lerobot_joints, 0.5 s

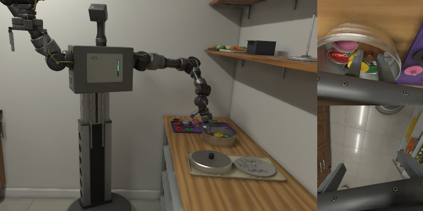R joints -5 147 26 108 -80 57 130, 376 -400 567, 0 0 -100, 0 100 0, 110. L joints 46 89 -83 103 -44 -27 150, 341 650 58, 21 27 -94, -78 62 0, 29. Torso joints 849. Base. Camera 1596 -449 624, -85 47 -24, 48 88 5
{"right_j1.pos": -5.2, "right_j2.pos": 146.6, "right_j3.pos": 26.2, "right_j4.pos": 107.5, "right_j5.pos": -79.6, "right_j6.pos": 57.3, "right_j7.pos": 130.1, "right_grip.pos": 100, "left_j1.pos": 46.4, "left_j2.pos": 88.5, "left_j3.pos": -83.4, "left_j4.pos": 103.4, "left_j5.pos": -44.3, "left_j6.pos": -26.8, "left_j7.pos": 150.1, "left_grip.pos": 27, "t1.pos": 848.6, "forward.pos": 0.0, "left.pos": 0.0, "turn_left.pos": 0.0}

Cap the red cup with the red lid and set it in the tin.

{"right_j1.pos": -5.3, "right_j2.pos": 146.7, "right_j3.pos": 26.1, "right_j4.pos": 107.4, "right_j5.pos": -79.6, "right_j6.pos": 57.3, "right_j7.pos": 130.0, "right_grip.pos": 100, "left_j1.pos": 52.1, "left_j2.pos": 91.3, "left_j3.pos": -76.0, "left_j4.pos": 109.2, "left_j5.pos": -56.8, "left_j6.pos": -22.0, "left_j7.pos": 144.3, "left_grip.pos": 27, "t1.pos": 848.5, "forward.pos": 0.0, "left.pos": 0.0, "turn_left.pos": 0.0}
